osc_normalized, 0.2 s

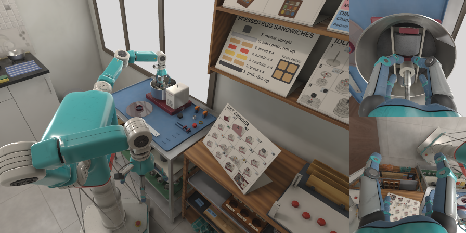R 312 -370 394, 0 0 -100, 0 100 0, 126, tips 0 -73 123, 72 0 123, 0 72 123, -72 0 123. L 391 696 148, 2 1 -100, 9 100 2, 54, tips 0 20 124, 20 0 123, 0 -48 123, -48 0 123. Base. Camera 384 -833 1035, 5 78 -63, 100 -7 0

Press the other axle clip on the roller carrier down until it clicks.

[0.000, 0.000, 0.000, 0.000, 0.000, 0.000, -1.00, 0.000, 0.000, 0.000, 0.000, 0.000, 0.000, 0.000, 0.000, 0.000, 0.000, 0.000, 0.000, 0.002, 0.000, 0.068, 0.000, 0.000, 0.000, 0.15, 0.000, 0.001, -0.008, 0.030, 0.000, -0.008, 0.000, 0.000, 0.000, 0.000, 0.000, 0.000, 0.000, 0.000, 0.000]
